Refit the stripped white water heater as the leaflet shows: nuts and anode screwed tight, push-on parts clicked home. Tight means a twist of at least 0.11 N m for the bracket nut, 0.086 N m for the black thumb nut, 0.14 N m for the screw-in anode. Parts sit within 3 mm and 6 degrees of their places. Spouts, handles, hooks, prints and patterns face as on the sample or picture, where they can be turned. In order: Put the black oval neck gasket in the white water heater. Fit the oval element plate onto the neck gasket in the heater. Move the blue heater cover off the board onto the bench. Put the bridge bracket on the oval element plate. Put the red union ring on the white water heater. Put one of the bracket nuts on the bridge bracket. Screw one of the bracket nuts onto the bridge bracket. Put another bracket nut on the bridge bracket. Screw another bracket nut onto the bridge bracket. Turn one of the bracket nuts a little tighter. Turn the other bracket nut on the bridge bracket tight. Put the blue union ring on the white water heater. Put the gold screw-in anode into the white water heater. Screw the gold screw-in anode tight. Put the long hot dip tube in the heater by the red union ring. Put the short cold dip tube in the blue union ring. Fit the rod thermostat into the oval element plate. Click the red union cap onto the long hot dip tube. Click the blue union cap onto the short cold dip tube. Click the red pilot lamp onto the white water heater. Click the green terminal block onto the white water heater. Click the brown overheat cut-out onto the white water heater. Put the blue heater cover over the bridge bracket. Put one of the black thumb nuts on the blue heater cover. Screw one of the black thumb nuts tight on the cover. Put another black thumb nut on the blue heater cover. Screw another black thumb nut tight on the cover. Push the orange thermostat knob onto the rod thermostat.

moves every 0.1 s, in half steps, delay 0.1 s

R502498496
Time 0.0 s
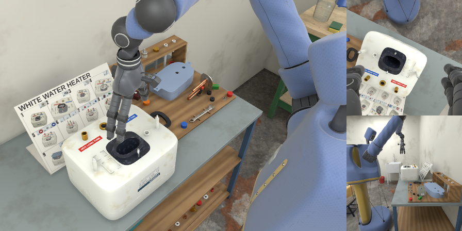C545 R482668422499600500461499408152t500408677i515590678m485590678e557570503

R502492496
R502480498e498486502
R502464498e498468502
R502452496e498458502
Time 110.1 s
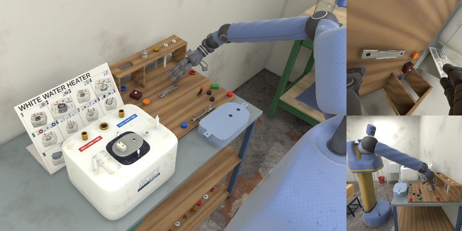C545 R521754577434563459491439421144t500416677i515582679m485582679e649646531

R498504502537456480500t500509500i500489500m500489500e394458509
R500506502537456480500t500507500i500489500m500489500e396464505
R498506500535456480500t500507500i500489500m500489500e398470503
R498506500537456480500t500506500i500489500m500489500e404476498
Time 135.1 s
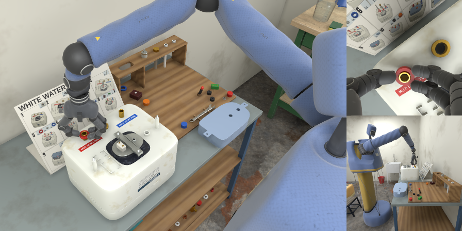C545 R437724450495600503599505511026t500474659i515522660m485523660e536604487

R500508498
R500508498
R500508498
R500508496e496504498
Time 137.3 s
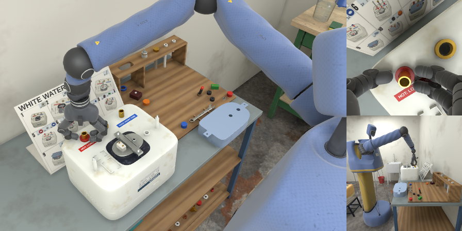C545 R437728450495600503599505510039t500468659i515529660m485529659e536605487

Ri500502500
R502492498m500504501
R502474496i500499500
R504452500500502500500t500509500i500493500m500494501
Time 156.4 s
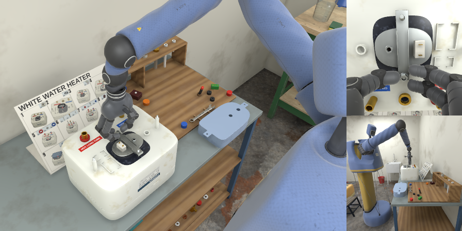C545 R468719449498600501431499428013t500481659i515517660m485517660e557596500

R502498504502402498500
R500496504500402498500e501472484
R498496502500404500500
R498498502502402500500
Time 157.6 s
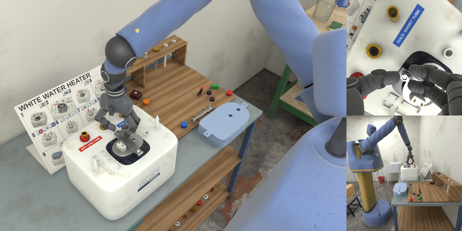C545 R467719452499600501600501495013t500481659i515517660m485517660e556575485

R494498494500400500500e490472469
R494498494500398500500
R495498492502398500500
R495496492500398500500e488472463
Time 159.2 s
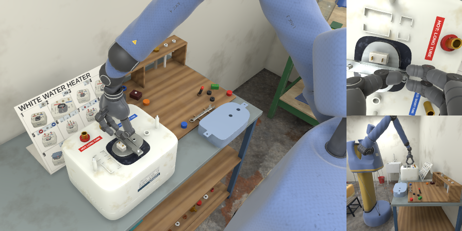C545 R466719448498600501418498558005t500486659i515512660m485514661e547552449

Rt500500499i500500499m500498499
R500498498500506500500t500504498i500500498m500496498
R498498498500540500500t500506497i500499498m500494498
R496498498500580500500t500506497i500497498m500494497
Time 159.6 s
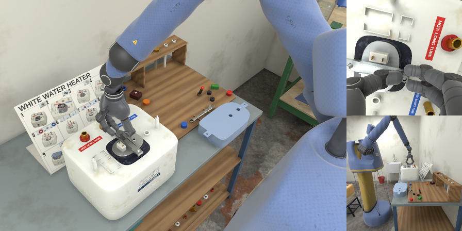C545 R466719449498600501421498562003t500486658i515509659m485515660e548553452

R494498500500602500500e505528550
R496498502500608500500i500498500m500493497
R496498502500606502500e509530552
R498498504500606502500
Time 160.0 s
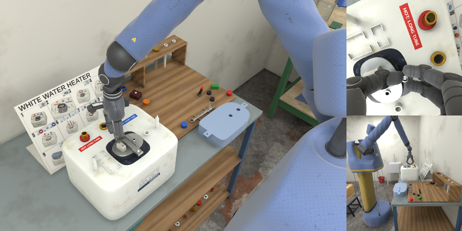C545 R465719449499600501475499597001t500487658i515506657m485515661e549557460

R500498504498606502500t500506497m500492497
R502498502498604500500e509532548
R502498502500602500500
R504498500500600500500
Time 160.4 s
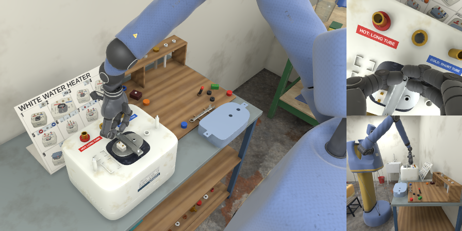C545 R465719451498600500551501586001t500487659i515506658m485515661e552563470

R506498500500602500500e509534544
R506498500500602500500
R506498498500600500500
R508498495500600500500e508536538
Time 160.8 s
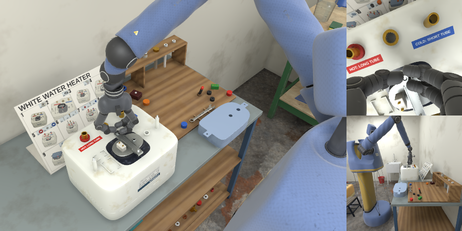C545 R466719452499600501596501527001t500487659i515506658m485515661e554570479

R508498495500600500500e506532532
R506498494500598500500e506532532
R505498492500596500500
R505498492498596500500e506534530
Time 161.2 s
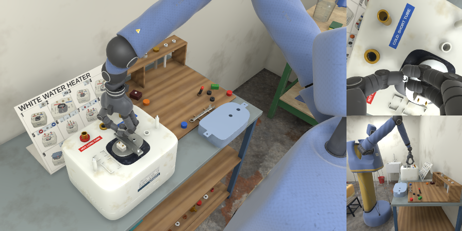C545 R467719452499600501589502455001t500487659i515506658m485515662e556576486

R503498490498596502500e504532526
R503498490500598500500e502534524
R503498488500598500500e500536524
R501498488500596500500e499534522
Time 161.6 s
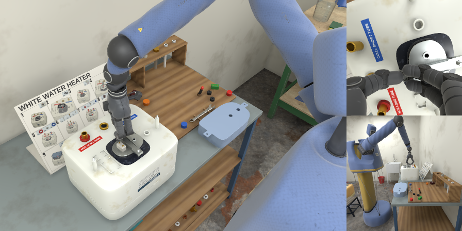C545 R468719451499600501527501404001t500487659i515506658m485514661e558585493

R499498488498596500500e497534520
R499498488498596500500t500507496i500499500m500492496e497536520
R497498488500598500500e495536518
R495498488500598500500e495534516
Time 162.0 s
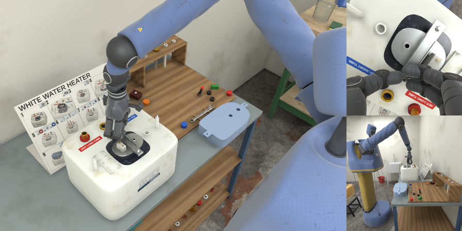C545 R469719450499600500465500406001t500486659i515506658m485514661e558589496

R495498490500596502500e497534516
R495498490500596502500e497532514
R493498490498596500500e495532512
R493498492498598500500e495532512
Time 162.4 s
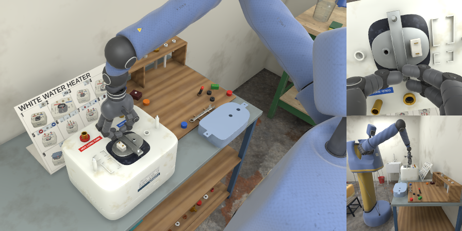C545 R468719449498600501408499462001t500487659i515505658m485514662e557597500

R492498493498598500500e495532512
R492498495500596500500e495532512
R494498494500588502500t500505497m500495497e495526508
R494498496500566502500t500501499m500499499e498498498
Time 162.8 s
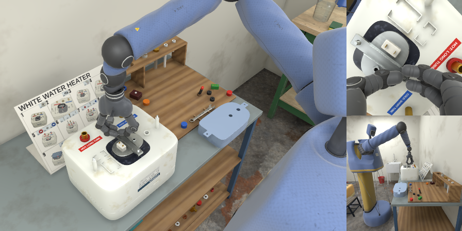C545 R467719448499600500403499524000t500487659i515505658m485514662e556602502

R496498496500540500500t500499500i500501500m500501500e499480490
R498498496500518500500t500497500i500503500m500503500
Rt500496500i500504500m500504500
Rt500495500i500508501m500505500
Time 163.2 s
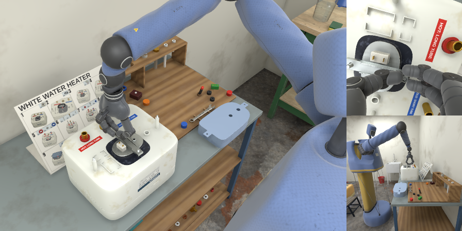C545 R466719448499600501417498556002t500486659i515506658m485515662e555600500

R500498498500500500500i500508501m500501499
Ri500507502
R500496496500484500500t500500499
R504496496502446500500m500499499e502482494
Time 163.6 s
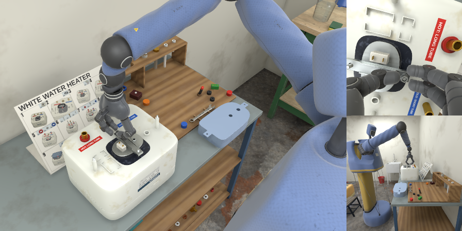C545 R466719448499600500417499556013t500481659i515514659m485518661e556600500

R506496498502416500500i500501500
R506496498500404500500i500501500e503472488
R506498498500402498500
R506496498502402500500e503472486
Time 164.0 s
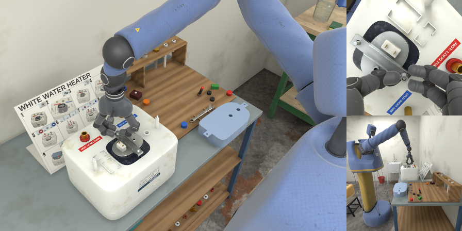C545 R467719448498600500400498497013t500481658i515516660m485518660e556593498

R506498500502404500500
R506498502502404500500e503472486
R504498502500402498500
R502496502500402498500e501472484
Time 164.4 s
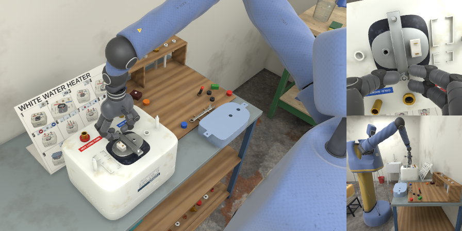C545 R468719449498600501422499438013t500481658i515517660m485518660e557588495

R502498502502402500500
R500498502502402500500e501472482
R500498502500402500500
R498496504500404500500e499472478
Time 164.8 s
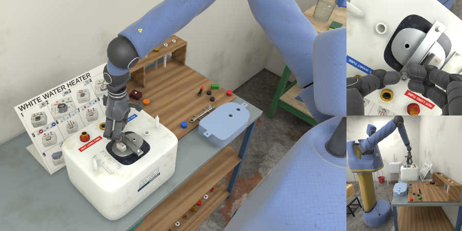C545 R469719450498600501484500401013t500481658i515517660m485518660e557582491

R498496504502402500500
R498498502502402500500
R496498500502402500500e492474472
R494498500502404500500
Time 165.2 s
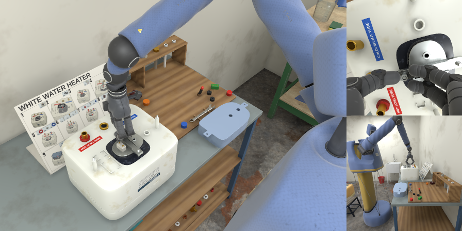C545 R468719451498600500554501416013t500481658i515517660m485518660e557575486

R494496500502404500500e488472467
R496498500500402498500
R496498498500400500500e488474465
R494498496502400500500
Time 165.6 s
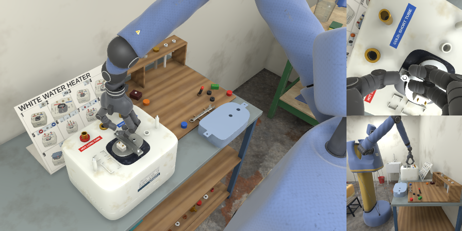C545 R467719452499600500596501474013t500481658i515517660m485518660e555568479

R494496496502398500500
R496498494500398500500e486478463
R496498494500398500500
R495498492502398500500
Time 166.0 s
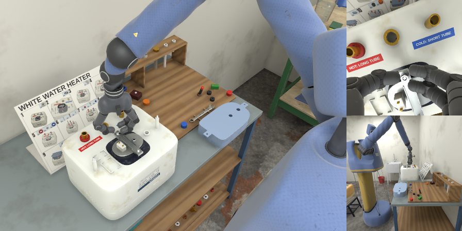C545 R466719451499600500588501548013t500481658i515517660m485518660e552562469

R497498492502398500500e483478453
R499498490500396500500e483478451
R499496490500394500500
R499498492502394500500
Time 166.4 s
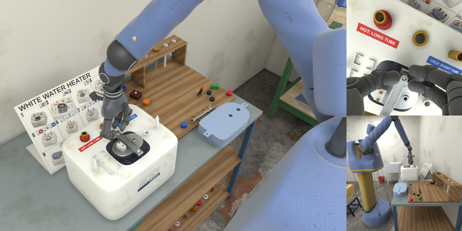C545 R465719450498600501530500596013t500481658i515517660m485518660e549556459

R502498494502394500500e483484449
R501498492500396498500
R503496492500400498500
R504498494500416500500t500505500i500495500m500495500e490494477
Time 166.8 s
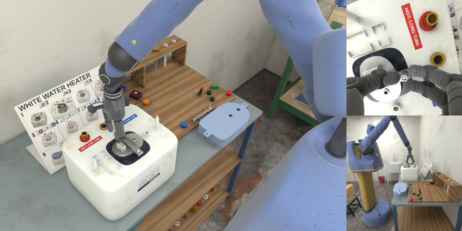C545 R465719449499600501453499588013t500481658i515517660m485518660e546552447

R504500496500444500500e496500496
R504502498500470500500i500495500m500495500
R502500498t500504500i500495500m500499500
Rt500499500i500495500m500500499
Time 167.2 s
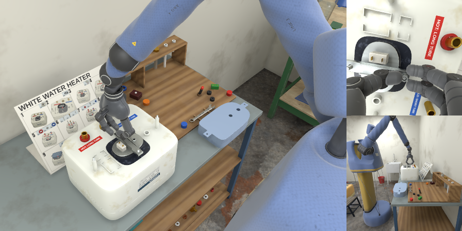C545 R466719449498600500419499558006t500485659i515512660m485514661e546550444

Ri500499500m500499499
Rt500501498i500500499m500496498
R498498496500520500500t500504497i500499498m500495498
R498498498500560500500t500506497i500497498m500494497
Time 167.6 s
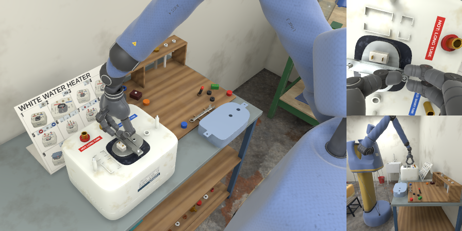C545 R466719449498600500418499558004t500485658i515509660m485514660e546550444

R498498500500558500500
Rm500493497
hold
R500498496
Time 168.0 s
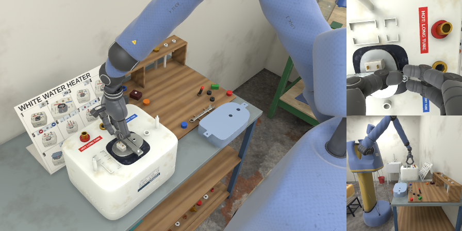C545 R466719449499600500440499580002t500486658i515507658m485514660e547552449

Rt500502499m500497499
Rt500499500m500500499e499512520
Rt500498500i500502500m500502500
Rt500496500i500504500m500503500
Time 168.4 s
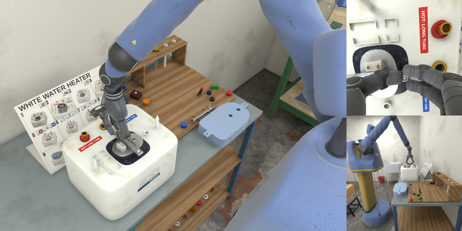C545 R466719449499600501440499580002t500486658i515507658m485515661e547552450

Rt500496500i500508501m500504500
Ri500508501m500501499
Ri500506502
R500498496m500499500
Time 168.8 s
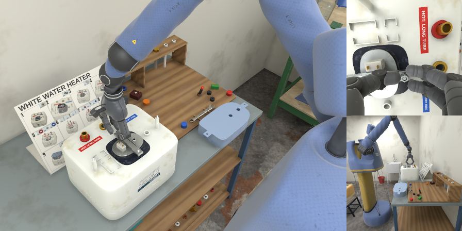C545 R466719449499600500440499580011t500482658i515513659m485518660e547553451

Ri500502501
Rt500501500i500500501
Rt500505501i500495500m500495500
Ri500495500
Ri500495500m500495500
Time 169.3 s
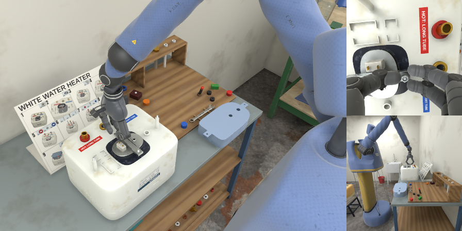C545 R466719449499600500440499580008t500484659i515514660m485515660e547553451

Rt500504500i500495500m500500499
Rt500499500i500495500m500500499
Rt500501498i500499499m500497498
Rt500502497i500499498m500495498
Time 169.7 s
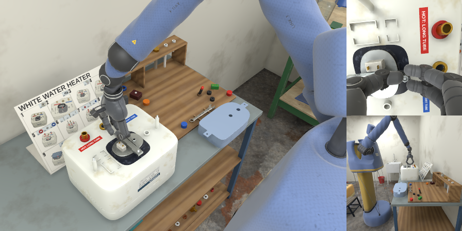C545 R466719449499600500440499580003t500487659i515508660m485515661e547553451

Rt500505497i500498498m500493497
hold
Rm500493497
Rt500505497m500492497
hold
Rt500506497
R498498498500528500500i500499500
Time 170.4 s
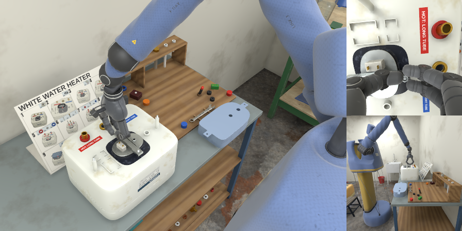C545 R466719449499600500440499580001t500487658i515506658m485515661e547553451

R496498500500568500500
R496498502498594500500
R498498504498604500500
R498498504500604500500
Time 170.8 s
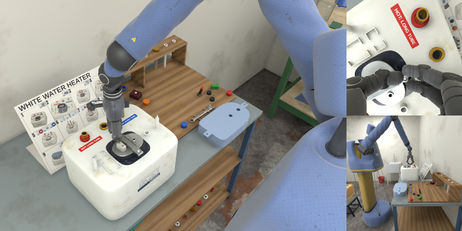C545 R465719450499600500497500600001t500487659i515505658m485515661e550558461

R500500502500602500500e515550575
R502498502500600500500
R504498502500600500500i500499500m500490496
R504498502500602500500
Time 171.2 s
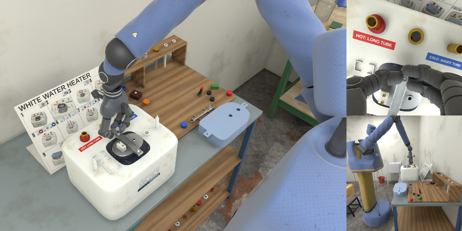C545 R465719451499600500567501574000t500487659i515505658m485515661e553566474

R506498500500602500500
R506498498500600500500
R506500498500598500500e506534534
R506498496500598500500
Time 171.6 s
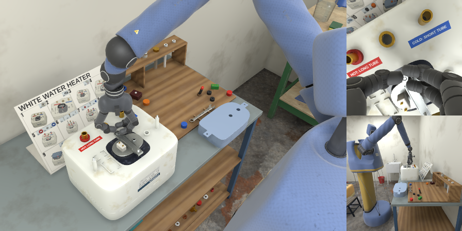C545 R466719452499600500598501517000t500487659i515505658m485515662e555572482

R506498494500598500500
R506498494500598500500e504534532
R505498492500598500500
R505498492500600500500e504534528
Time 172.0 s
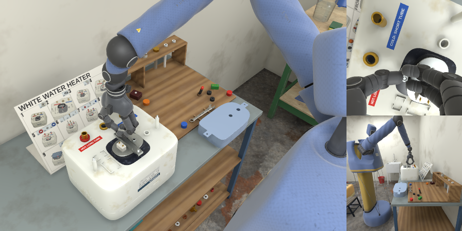C545 R468719452499600500585501447000t500487659i515505658m485514662e557579489

R503498490498600500500e504534524
R503498490498598500500e501534522
R501498490500598500500e499534522
R501498488500598500500e497534520
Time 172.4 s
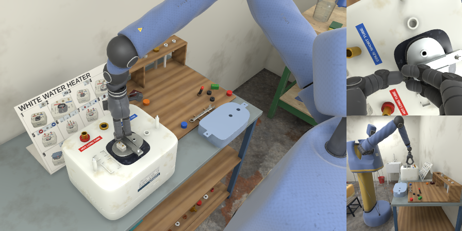C545 R469719451499600500526501403000t500487659i515505658m485514662e558585494

R499498488500596500500e497534520
R499498490498592500500e497534518
R497498490498588500500e497518508
R497498490500588500500e494512502
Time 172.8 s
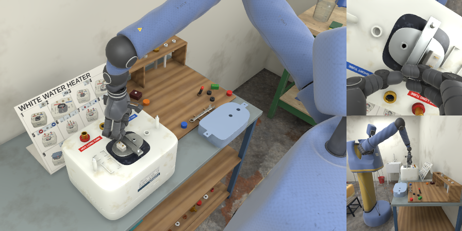C545 R469719450499600500457500410000t500486659i515505658m485514662e558591498

R495498490500592500500e495522508
R495498490500596500500e497532514
R493498492500598502500e495534514
R493498492500598502500e495534514
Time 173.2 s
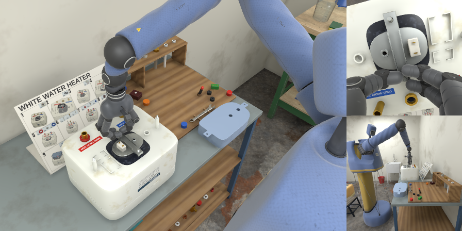C545 R468719449499600501405499467000t500486659i515505658m485514662e557597500

R493498492498598500500e495532512
R494498494498600500500e495536512
R494498496500590500500t500504498m500495497e497522508
R496498496500564500500t500501500m500499500e498496496
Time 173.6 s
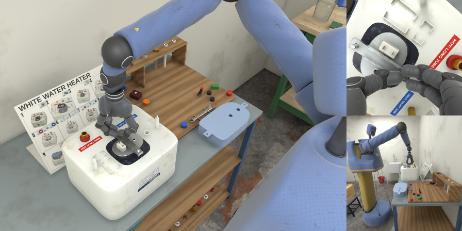C545 R467719448499600500405499531000t500487659i515505658m485514662e556601501

R498498496500538500500t500499500i500501500m500501500e499480490
Rt500497500i500503500m500503500
R500498498500504500500t500495500i500505500m500504500
Rt500495500i500510501m500504500
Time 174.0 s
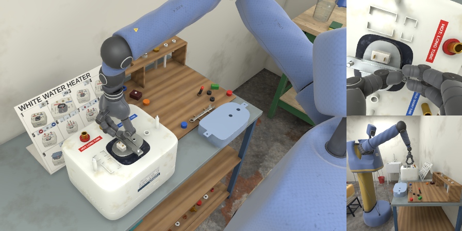C545 R466719448499600500415499553005t500484659i515507658m485517662e555599500

Rt500497499m500502498
Ri500507501m500500498
R500496496500484500500i500504501
R502496494500446500500m500499500e502484494
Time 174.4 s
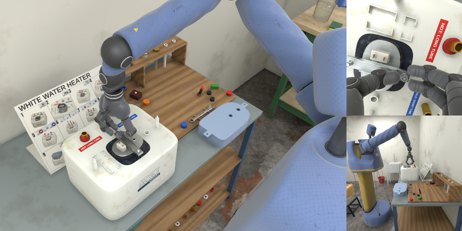C545 R466719448499600500413499549013t500481658i515516659m485518660e556599500

R504496496502414500500m500499500
R506494498502402500500e503470488
R506496498500402500500
R506498500500402500500e505472488
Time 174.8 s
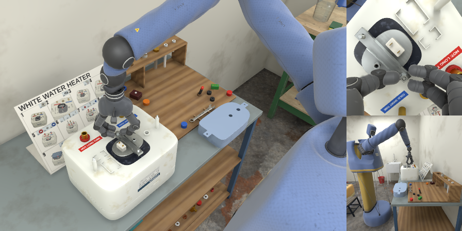C545 R467719448499600500401499483014t500481658i515517660m485517660e556593497

R506500502502400500500t500501500
R504496500502400500500e503472484
R504496500500402500500
R504496504500402500500e503472484
